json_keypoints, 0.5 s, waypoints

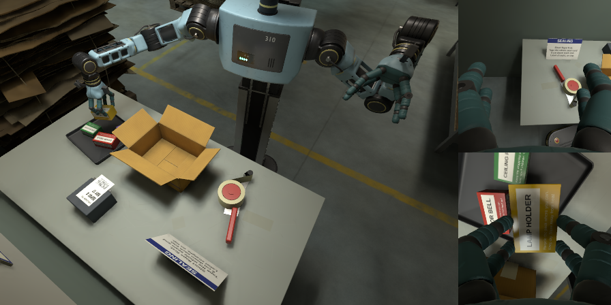R 314 -619 144, 3 0 -100, -99 -14 -3, 49, tips 19 -32 131, 19 33 131, -19 33 131, -19 -32 131. L 351 357 509, 81 -26 -53, -27 -96 6, 112, tips 19 66 131, 19 -66 131, -19 -66 131, -19 66 131. Base. Camera 930 145 914, -59 -17 -79, -32 95 4
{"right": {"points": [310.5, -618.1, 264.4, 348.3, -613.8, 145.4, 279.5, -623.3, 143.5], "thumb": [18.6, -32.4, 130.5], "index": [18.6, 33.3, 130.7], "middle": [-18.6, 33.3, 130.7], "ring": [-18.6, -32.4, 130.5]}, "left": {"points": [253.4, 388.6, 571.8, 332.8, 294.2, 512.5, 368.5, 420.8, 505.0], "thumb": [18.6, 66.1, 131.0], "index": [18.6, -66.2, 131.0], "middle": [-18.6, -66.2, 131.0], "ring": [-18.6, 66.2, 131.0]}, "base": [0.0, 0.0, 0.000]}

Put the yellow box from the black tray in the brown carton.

{"right": {"points": [391.8, -495.7, 364.2, 421.6, -476.4, 246.4, 379.8, -511.2, 242.8], "thumb": [18.6, -20.7, 128.7], "index": [18.6, 14.1, 126.9], "middle": [-18.6, 14.2, 126.9], "ring": [-18.6, -13.6, 126.7]}, "left": {"points": [254.2, 388.9, 571.5, 333.6, 294.4, 512.3, 369.3, 421.0, 504.7]}, "base": [-0.1, -0.2, 0.000]}
